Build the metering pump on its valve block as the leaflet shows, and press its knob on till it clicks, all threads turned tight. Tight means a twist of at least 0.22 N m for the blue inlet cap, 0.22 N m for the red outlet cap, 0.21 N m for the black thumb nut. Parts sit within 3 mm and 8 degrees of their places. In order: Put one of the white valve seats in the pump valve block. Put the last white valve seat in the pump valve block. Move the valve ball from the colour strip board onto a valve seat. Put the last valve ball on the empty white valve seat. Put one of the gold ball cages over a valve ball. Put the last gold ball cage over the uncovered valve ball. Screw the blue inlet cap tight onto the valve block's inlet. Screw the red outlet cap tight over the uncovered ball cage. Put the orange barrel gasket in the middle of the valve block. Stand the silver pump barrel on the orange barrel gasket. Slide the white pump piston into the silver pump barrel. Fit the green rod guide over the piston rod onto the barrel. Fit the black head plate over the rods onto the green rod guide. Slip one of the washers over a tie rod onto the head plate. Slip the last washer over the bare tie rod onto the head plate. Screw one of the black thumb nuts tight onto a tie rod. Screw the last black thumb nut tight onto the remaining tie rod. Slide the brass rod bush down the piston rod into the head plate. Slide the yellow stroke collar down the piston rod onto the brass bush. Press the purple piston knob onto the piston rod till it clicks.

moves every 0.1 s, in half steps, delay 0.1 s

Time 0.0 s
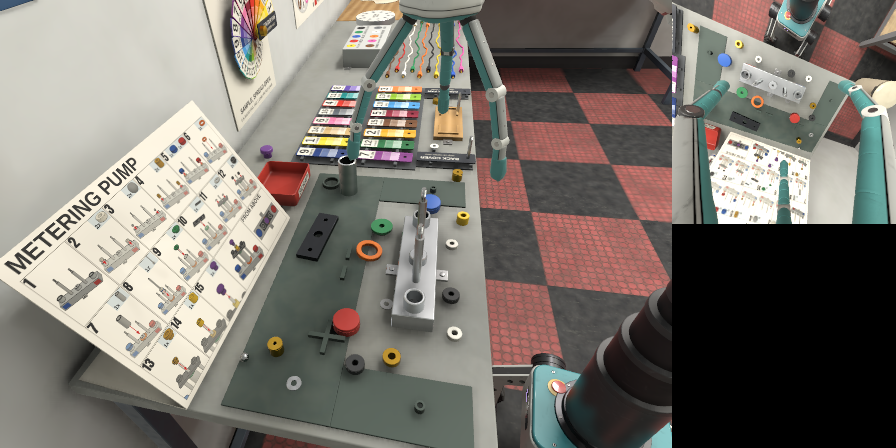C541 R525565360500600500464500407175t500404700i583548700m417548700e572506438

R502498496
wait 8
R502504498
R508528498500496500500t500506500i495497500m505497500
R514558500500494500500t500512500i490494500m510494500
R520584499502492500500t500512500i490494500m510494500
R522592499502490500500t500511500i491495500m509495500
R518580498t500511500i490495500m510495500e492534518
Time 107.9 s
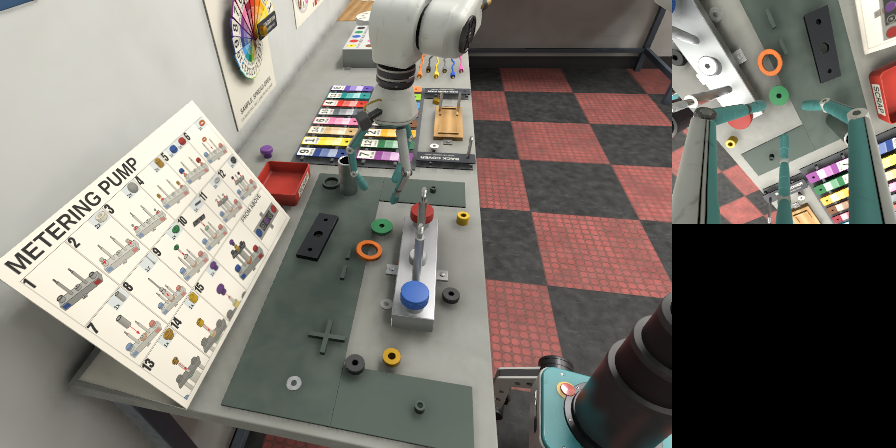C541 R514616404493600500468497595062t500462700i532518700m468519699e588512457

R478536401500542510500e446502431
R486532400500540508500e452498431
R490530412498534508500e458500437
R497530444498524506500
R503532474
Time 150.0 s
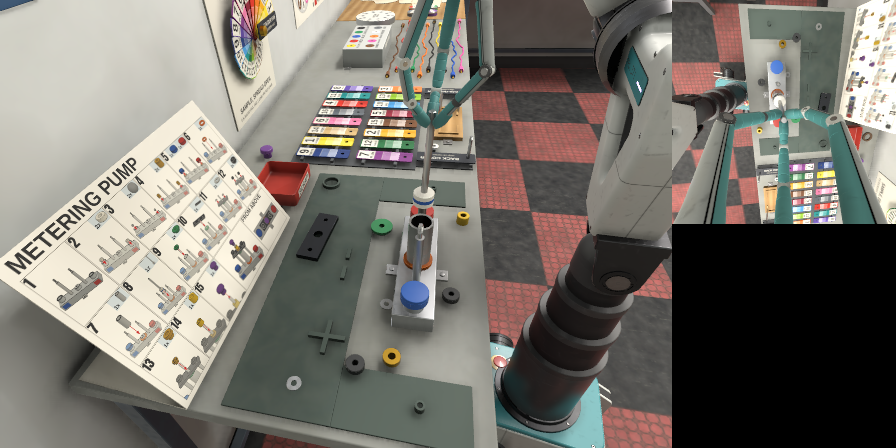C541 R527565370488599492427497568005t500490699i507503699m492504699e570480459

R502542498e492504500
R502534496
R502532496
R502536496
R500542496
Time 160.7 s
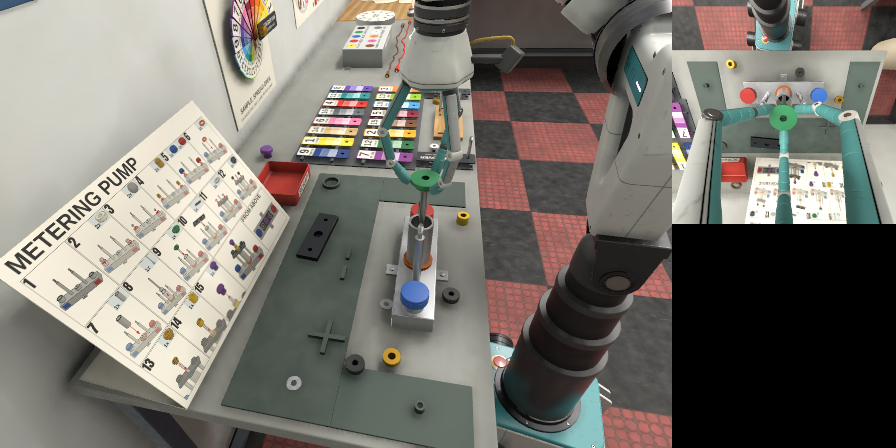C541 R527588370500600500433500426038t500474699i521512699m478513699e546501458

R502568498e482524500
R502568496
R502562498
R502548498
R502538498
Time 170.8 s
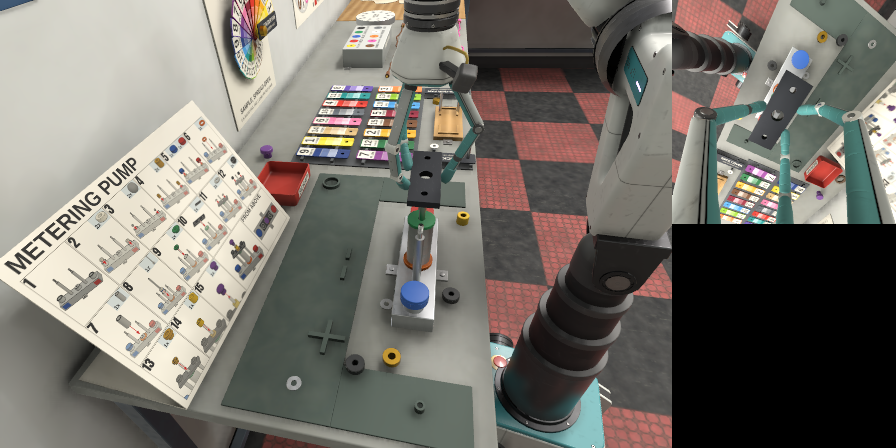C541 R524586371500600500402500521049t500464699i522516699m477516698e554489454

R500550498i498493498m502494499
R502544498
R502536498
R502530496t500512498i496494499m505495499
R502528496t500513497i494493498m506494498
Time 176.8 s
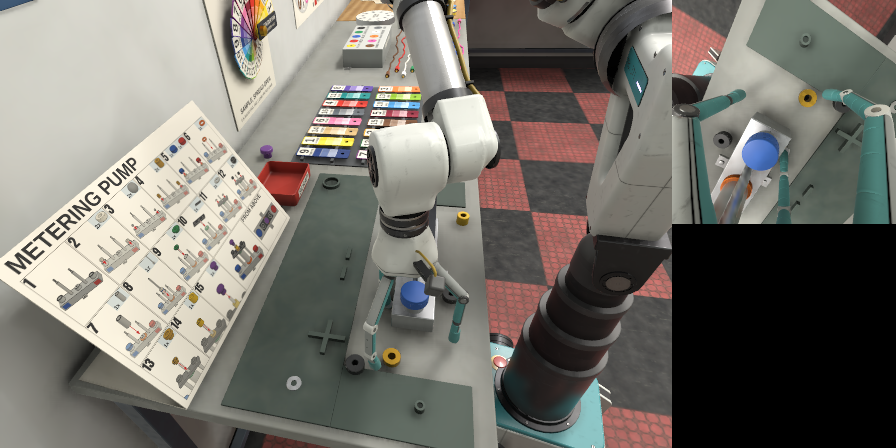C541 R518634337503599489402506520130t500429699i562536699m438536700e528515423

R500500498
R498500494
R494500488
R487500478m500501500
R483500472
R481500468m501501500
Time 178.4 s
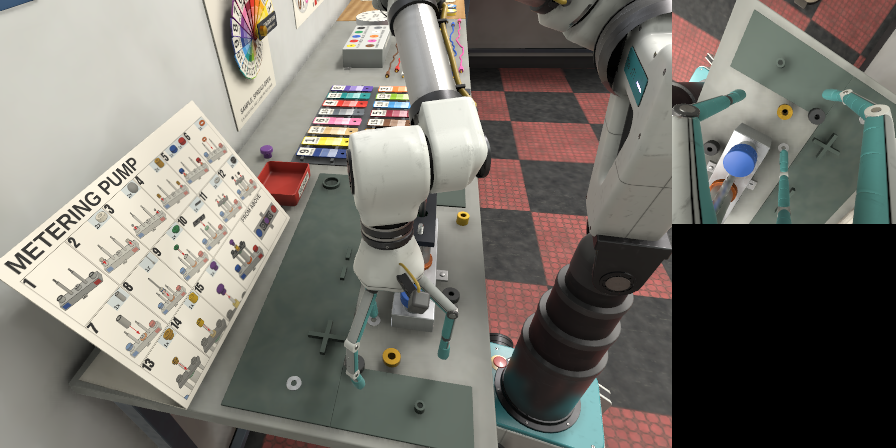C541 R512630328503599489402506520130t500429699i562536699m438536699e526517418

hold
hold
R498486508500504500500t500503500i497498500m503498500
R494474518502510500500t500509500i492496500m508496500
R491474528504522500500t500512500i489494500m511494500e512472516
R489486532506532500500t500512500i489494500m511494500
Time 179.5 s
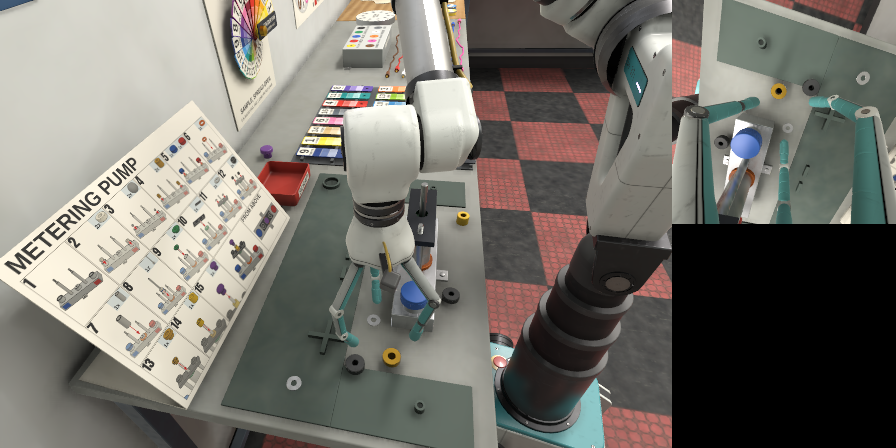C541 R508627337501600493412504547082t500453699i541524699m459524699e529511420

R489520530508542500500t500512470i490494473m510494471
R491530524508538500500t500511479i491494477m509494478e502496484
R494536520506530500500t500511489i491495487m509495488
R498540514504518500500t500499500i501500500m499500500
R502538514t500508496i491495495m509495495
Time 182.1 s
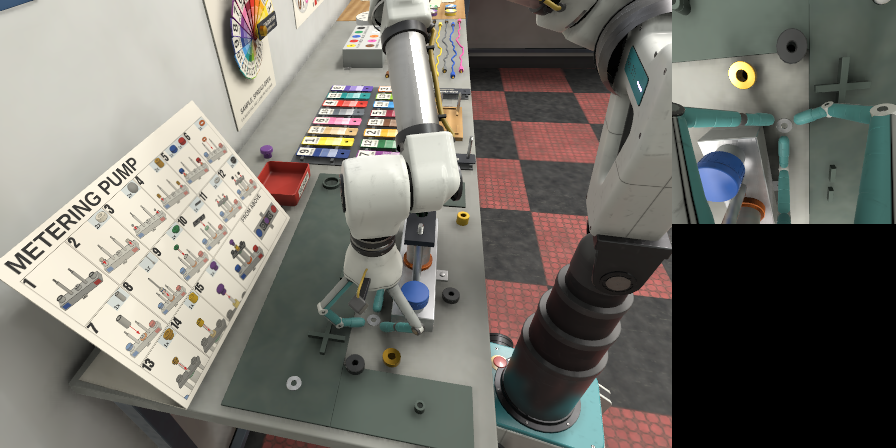C541 R506645346500600500432500573030t500479667i519510667m481511667e525520419

Rt500504500i496498500m504498500
R500500500t500504500i496498500m504498500
Rt500504500i496498500m504498500
Rt500504501i496498500m504497500
Rt500504501i500500501m500499500
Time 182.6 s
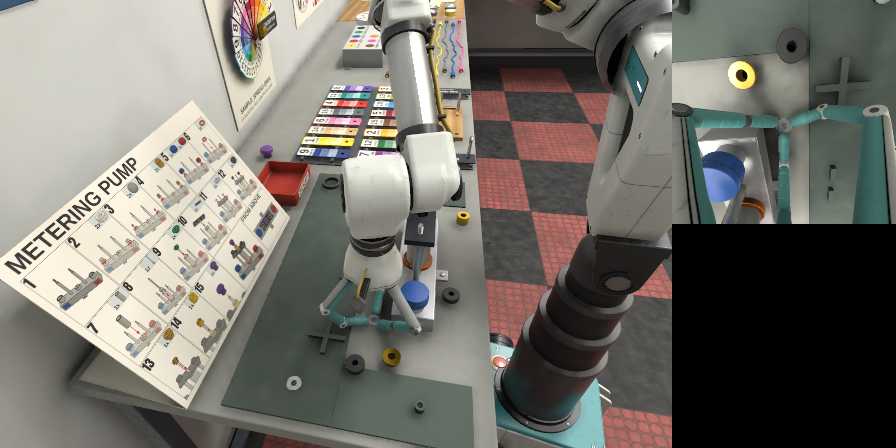C541 R506645346500600500432500573016t500486667i513507667m487508667e525520419

Rt500504501
Rt500505500i500500499m500500499
Rt500501499i496497498m504498498
R500500500t500502498i493495496m507496497
Rt500501498i492495496
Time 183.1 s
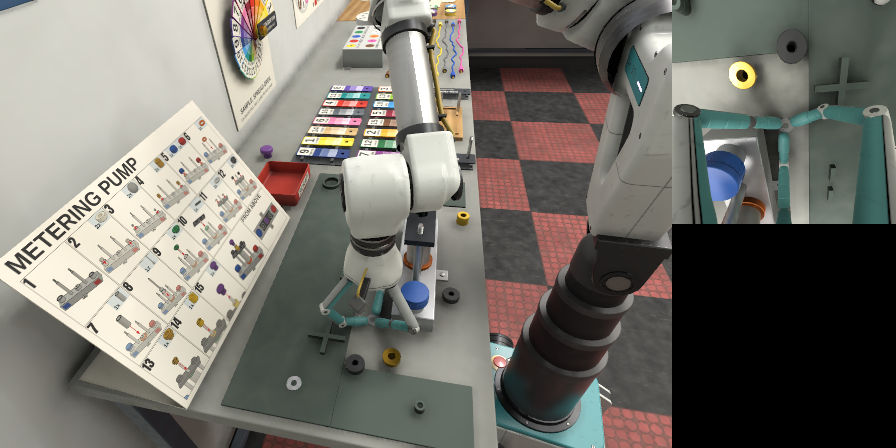C541 R506644346500600500432500573015t500490667i514508668m487507668e526520419

Ri493497496m507498497
Rm506498497
hold
hold
R502484498500502500500
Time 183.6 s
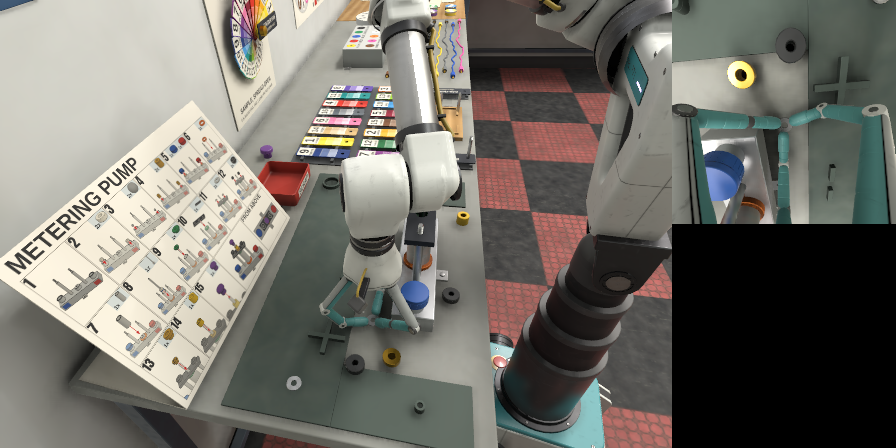C541 R506645346500600500432500573015t500489667i514507668m487507668e526520419

R502468498500506500500
R502440498500510500500
R502418500500516500500i492499497
R502394498500520500500
R502378500500522500500e533436523
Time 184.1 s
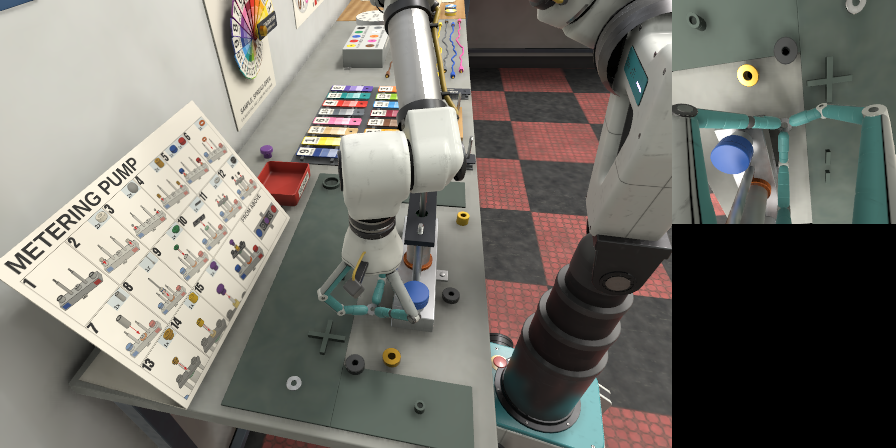C541 R506635346500600500436500577015t500489667i513507668m487507668e527516421

R508368502500524500500
R516366508500526500500
R534372517500526498500
R551382529502526498500
R569394538502526498500t500502499i493496496m507499497
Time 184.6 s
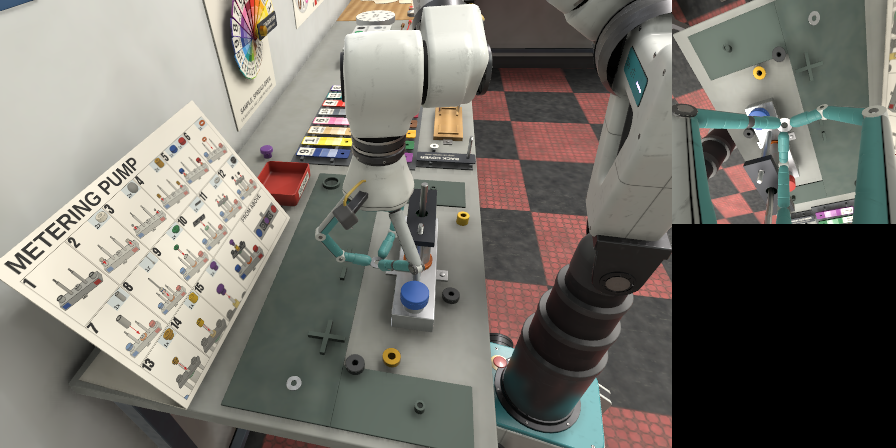C541 R509609348499600499451500587015t500489667i513508668m487507668e535501427

R575404544502524498500e565432554
R571416540500522498500e563442551
R561434535500518498500e553456543
R543468525
R526498515502506498500
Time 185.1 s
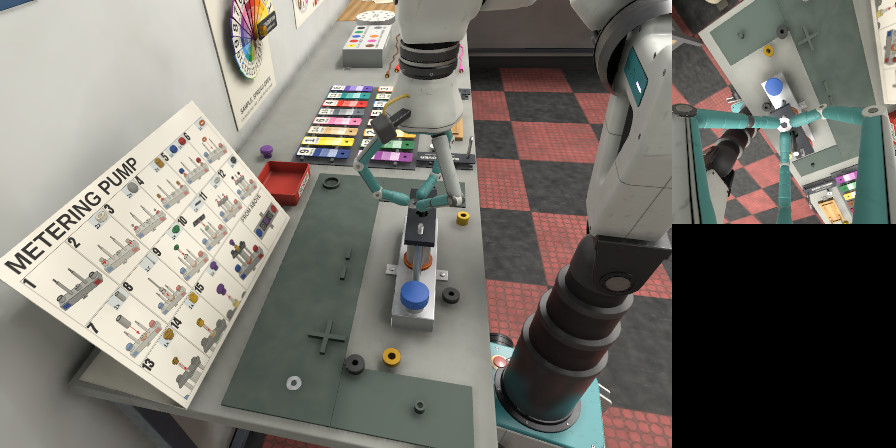C541 R523591356500600499466501594015t500488667i513508668m489508668e548488438

R512514508
R506516502
R504510500
R504506500
hold
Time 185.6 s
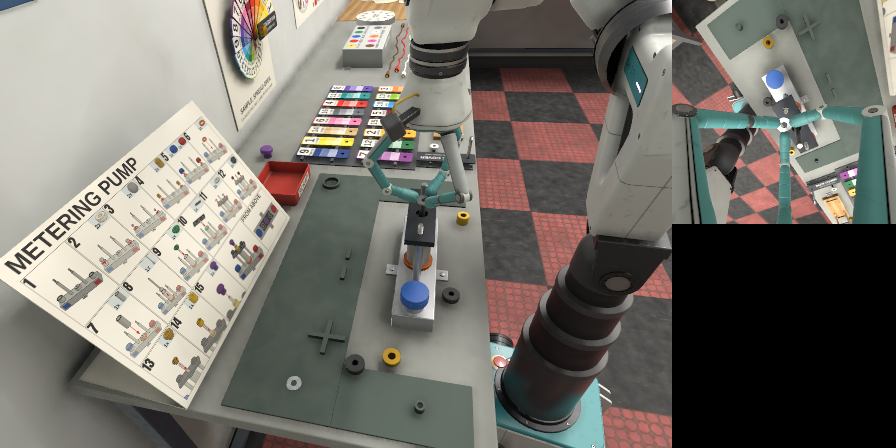C541 R525593358500600500467500595015t500488667i513508668m488508668e550487440

Ri493498497m505497498
hold
hold
R498520500500500502500
R498540502
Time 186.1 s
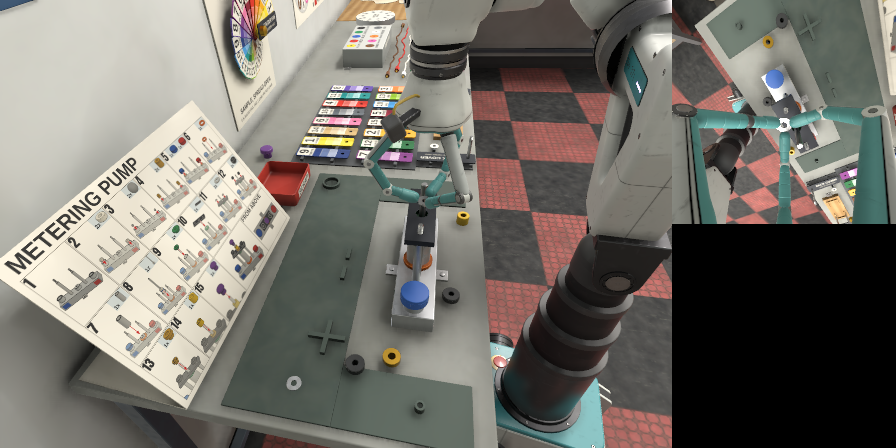C541 R525593359500600500467500594015t500488667i512508668m488508668e549487440

R498556502
R498554500
R500544498
R500532498
R502526498
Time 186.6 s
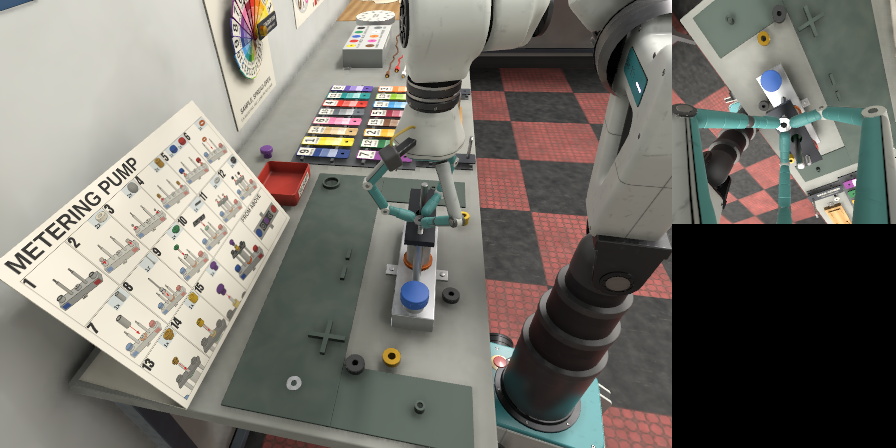C541 R525603359500600500467500594015t500488667i512508668m488508668e546490439

R502522498
R502520498t500504498i494497497m505496496
R502516498
hold
hold
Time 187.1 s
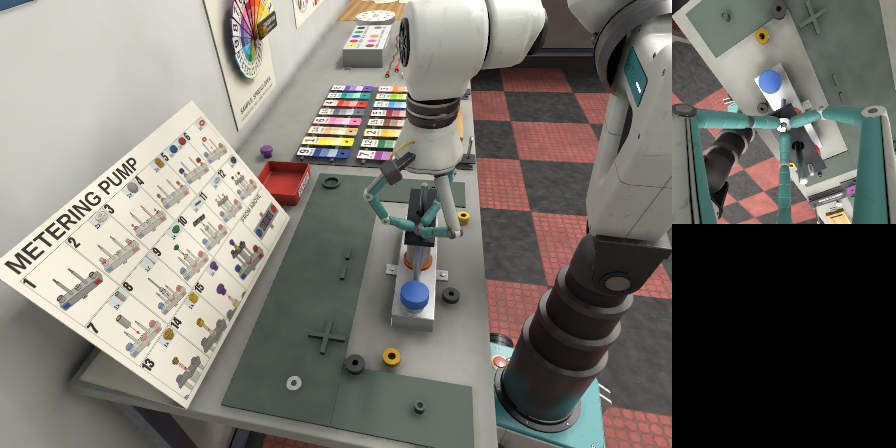C541 R525608359500600500467500595015t500488667i512508668m488508668e545492438

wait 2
Rt500502499i497498499m503498499
R500496496t500501500i499500500m501500500
Rt500499500i501501500m499500500
Rt500498500i502501500m498501500
R502498498t500497500i503501500m497501500
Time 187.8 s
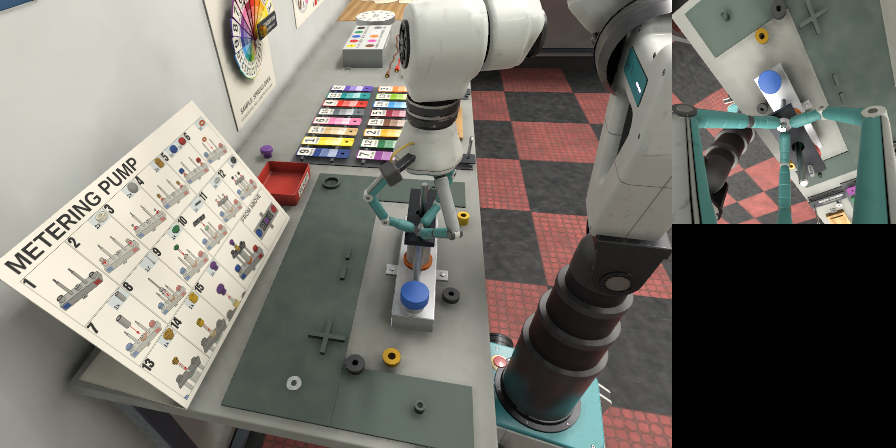C541 R525608359500600500467500595015t500488667i512508668m488508668e545492437

R502496498t500493500i505503500m494503500
R502480498t500492500i506503500
R502466498i504502500m496502500
R502466498
hold
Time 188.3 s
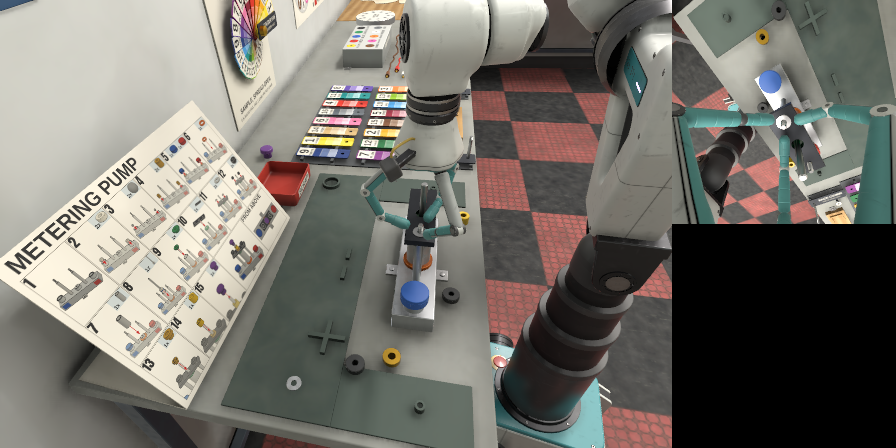C541 R525605359500600500467500594031t500478667i519512668m482511668e545491438

hold
hold
hold
hold
B500504500
B500516500
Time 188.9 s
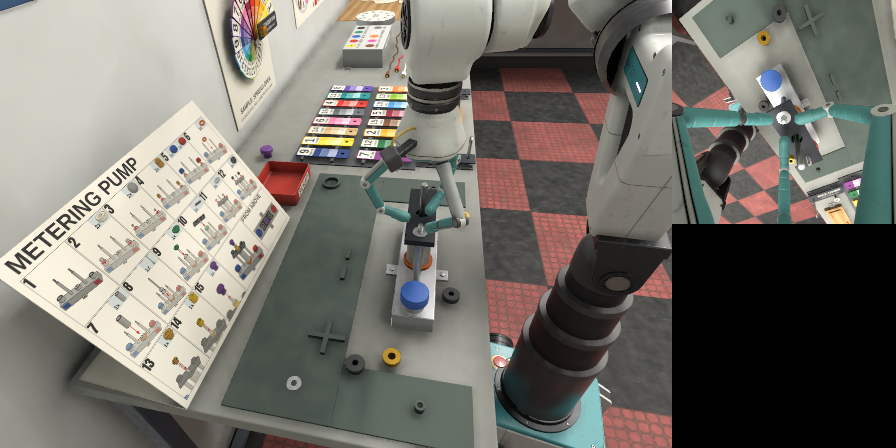C541 R525603359500600500467500594032t500478667i519512668m481512668e546490439

B500530500
B500536500
B500528500
hold
hold
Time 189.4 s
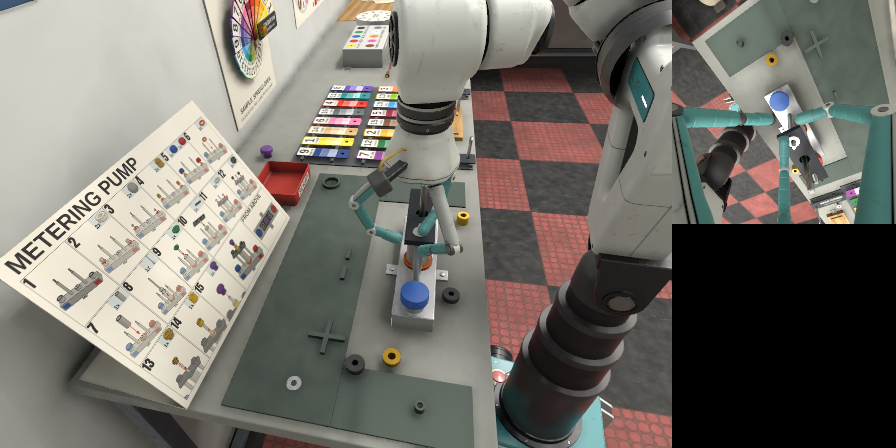C541 R519604344500600501467499594032t500478667i519512668m481512668e541491425

hold
hold
hold
hold
hold
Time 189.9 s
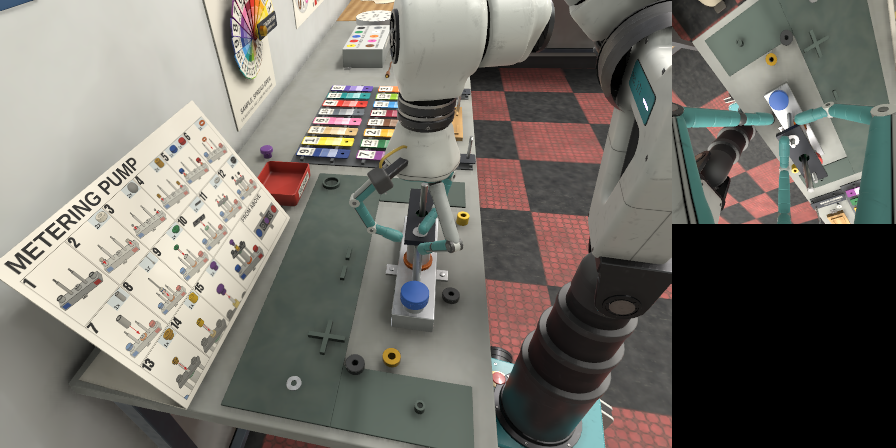C541 R521603349500600500467500595032t500478667i519512668m481512668e542490428

hold
hold
hold
hold
R482508486500498500500t500499501i501500500m499500500
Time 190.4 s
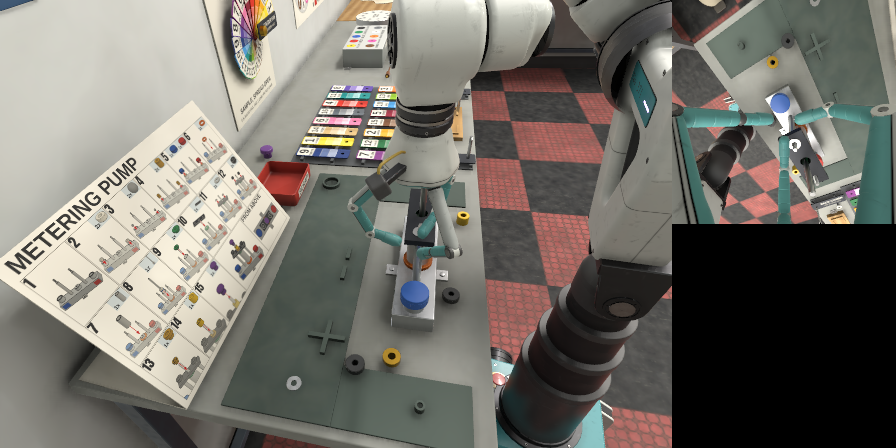C541 R520603347500600500467500594032t500478667i519512668m481512668e542490427

R459518471500496500500
R433530454500492500500t500499500
R417536442500490500500
R408540436500488500500
R402542432500488502500
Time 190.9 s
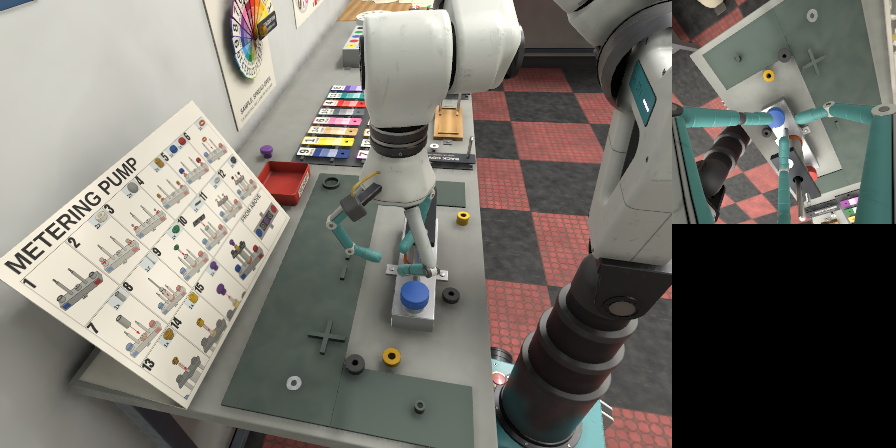C541 R509608341500600500463500593033t500477667i520512668m480512668e533498419

R400544434500488502500
R400544432500488502500e458564427
R400542434500488502500
R402544434500488502500
R409554438500490502500
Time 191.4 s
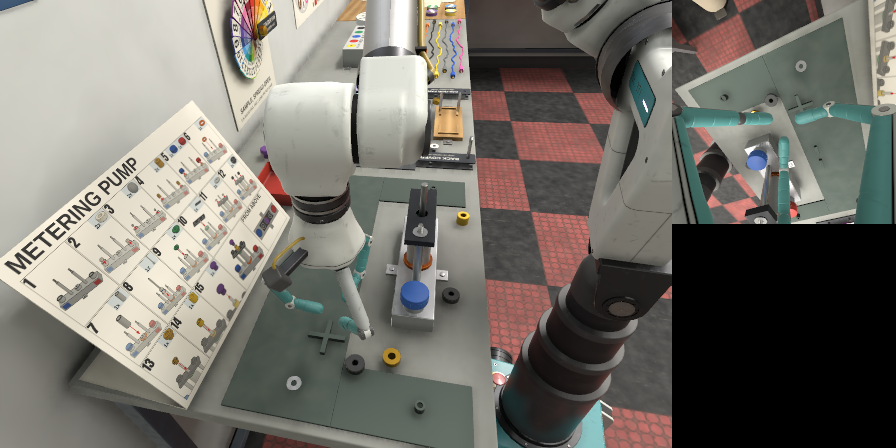C541 R491616329501600500456500590034t500477667i520512668m480512668e526510406

R419564444500490502500e465608445
R443574459500490502500e465618469
R465578477498492502500
R488566496498494502500e482570504
R502550506e490540512
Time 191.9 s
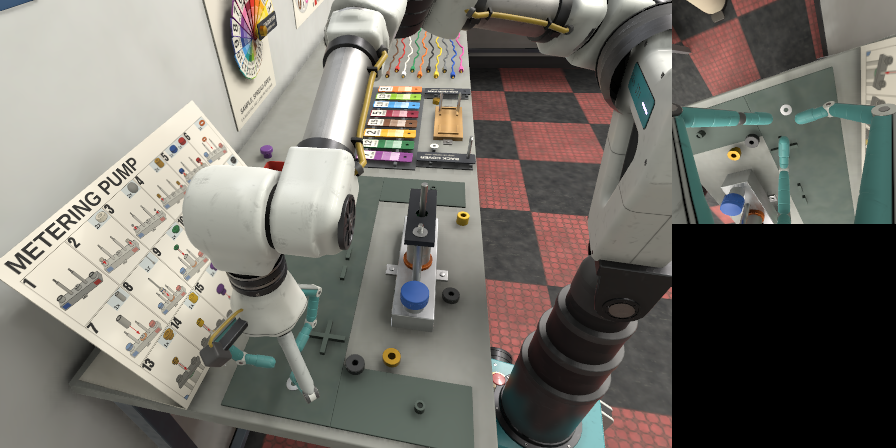C541 R475631318501600500449500586034t500477667i520512668m480512668e518533395

R508532510
R508518508
hold
hold
R502498500
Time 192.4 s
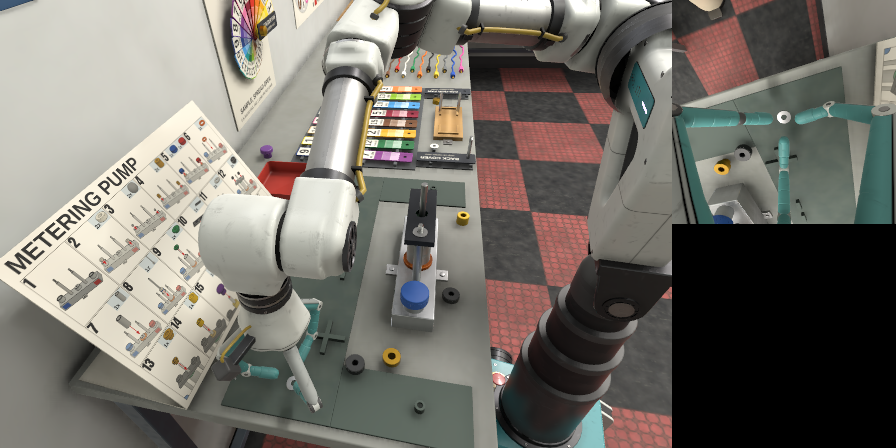C541 R475637320500600500448500586034t500477667i520512668m480512668e517536397

hold
hold
R502514500e496524506
R502528500e492544506
R502536500e492548506
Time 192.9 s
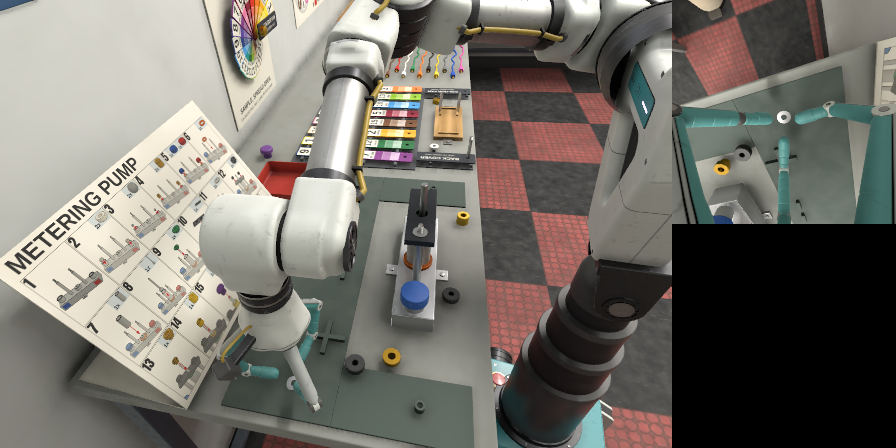C541 R475638320500600500448500586034t500477667i520512668m480512668e516538398

R502532498e494538500
R502522498e498520498
R502514498e498516498
hold
hold
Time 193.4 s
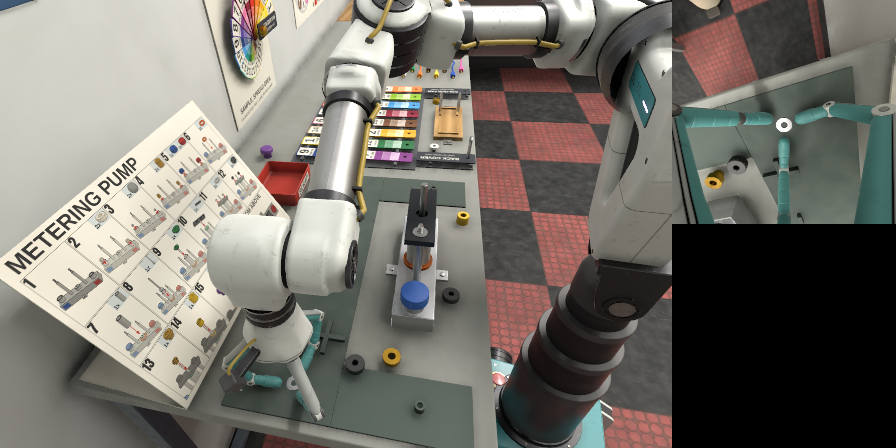C541 R475644320500600500448500586033t500477667i520512668m480512668e516543398

Rt500499501i501500500
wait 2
Rt500504501i496498500m504497500
R502500500
Rt500504501i496498500m504498500
Rt500504501i496497500m505498500
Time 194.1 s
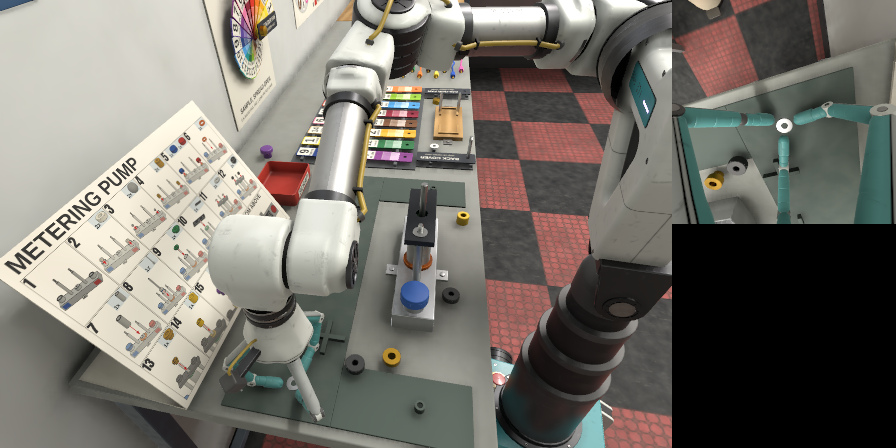C541 R475644319500600499448501586027t500480667i517510667m483509668e516543398

Rt500504500i496497500m504498500
Rt500505500i496498500m504497500
Rt500504500i496498500m504497500
Rt500504501i496498500m504498500
Rt500504501i499500500m501500500
